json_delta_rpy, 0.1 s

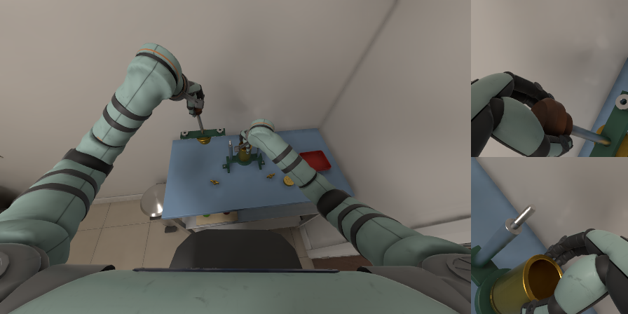R 509 -39 152, 0 0 -100, 97 26 0, 50, tips 12 8 104, 21 70 105, 6 70 105. L 486 125 366, 10 6 -99, -97 23 -9, 27, tips 12 -19 104, 20 -59 105, 5 -58 105. Base. Camera 87 1 685, 57 0 -82, 1 -100 0

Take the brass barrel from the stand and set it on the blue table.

{"right": {"position": {"x": 0.0, "y": 0.0, "z": 5.9}, "grip": 0.44}, "left": {"grip": 0.15}}
